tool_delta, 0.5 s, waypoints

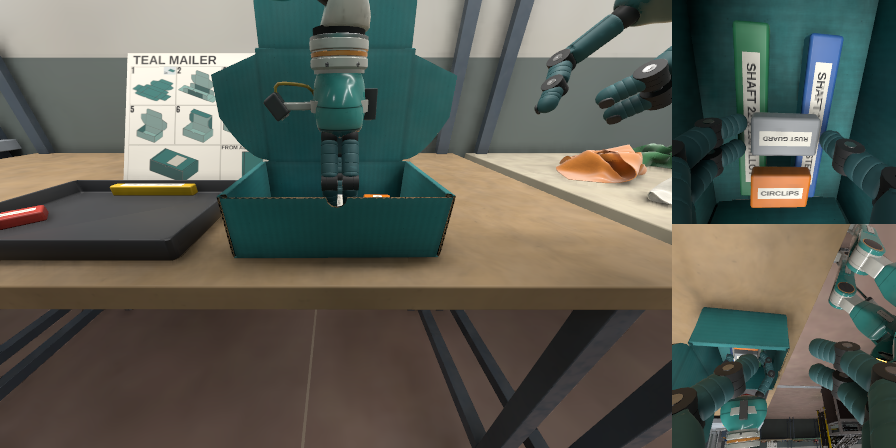R 243 -6 253, -56 82 -13, 22 0 -98, 40, tips 0 -29 146, 12 28 146, -12 28 147. L 5 116 299, 1 100 8, 0 -8 100, 59, tips 0 38 145, 12 -37 146, -12 -39 146. Base. Head 0 28. Camera 964, 0 47 88, 100 0 0

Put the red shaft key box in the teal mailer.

R499500500500500500501t500499500i500500500m500501500 L529494449500500500501t500500500i500498500m500501500 B499499500
